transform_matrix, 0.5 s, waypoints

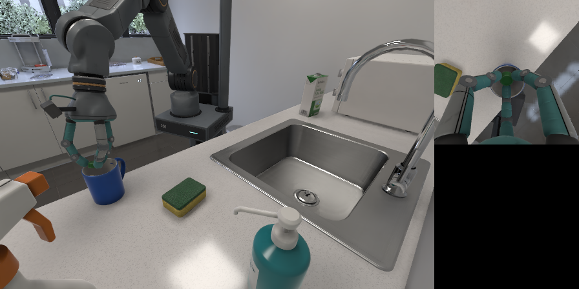R 670 161 287, 30 8 -95, -24 -96 -16, 22, tips 0 -19 146, 16 9 146, -17 9 146. Camera 895 571 542, -79 -37 -49, -43 91 1
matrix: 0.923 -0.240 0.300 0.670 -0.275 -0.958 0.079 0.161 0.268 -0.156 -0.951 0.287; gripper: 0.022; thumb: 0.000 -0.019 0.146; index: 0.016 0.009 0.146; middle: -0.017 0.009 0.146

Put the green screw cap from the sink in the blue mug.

matrix: 0.923 -0.239 0.301 0.671 -0.275 -0.958 0.080 0.161 0.270 -0.156 -0.950 0.275; gripper: 0.029; thumb: 0.000 -0.022 0.146; index: 0.020 0.011 0.147; middle: -0.020 0.012 0.146
